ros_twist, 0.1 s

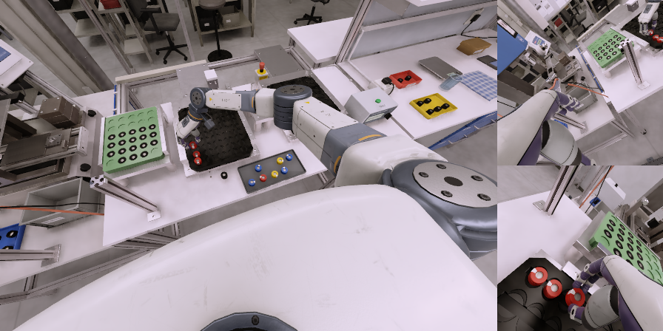R 602 32 937, 0 0 -100, -5 100 0, 22, tips 14 29 124, 23 66 125, 6 66 125, -10 43 56, -22 41 51. L 163 495 1257, 0 0 -100, -100 0 0, 96, tips 15 12 123, 21 -106 124, 4 -106 125, -13 -107 122, -28 -104 102. Base. Head -23 62. Camera 109 -26 1536, 44 -19 -88, -39 -92 0

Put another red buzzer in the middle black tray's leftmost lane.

right_twist: {linear: {x: -0.003, y: -0.004, z: -0.054}, angular: {x: 0.00, y: -0.01, z: 0.13}}
right_gripper: {position: 0.007}
right_thumb: {thumb_x: 0.000, thumb_y: 0.000, thumb_z: 0.000}
right_index: {index_x: 0.000, index_y: 0.000, index_z: 0.000}
right_middle: {middle_x: 0.000, middle_y: 0.000, middle_z: 0.000}
right_ring: {ring_x: 0.000, ring_y: 0.000, ring_z: 0.000}
right_little: {little_x: 0.000, little_y: 0.000, little_z: 0.000}
left_twist: {linear: {x: 0.000, y: 0.000, z: 0.000}, angular: {x: 0.00, y: 0.00, z: 0.00}}
left_gripper: {position: 0.096}
left_thumb: {thumb_x: 0.000, thumb_y: 0.000, thumb_z: 0.000}
left_index: {index_x: 0.000, index_y: 0.000, index_z: 0.000}
left_middle: {middle_x: 0.000, middle_y: 0.000, middle_z: 0.000}
left_ring: {ring_x: 0.000, ring_y: 0.000, ring_z: 0.000}
left_little: {little_x: 0.000, little_y: 0.000, little_z: 0.000}
cmd_vel: {linear: {x: 0.000, y: 0.000}, angular: {z: 0.00}}
head: {pan: 0.00, tilt: 0.00}
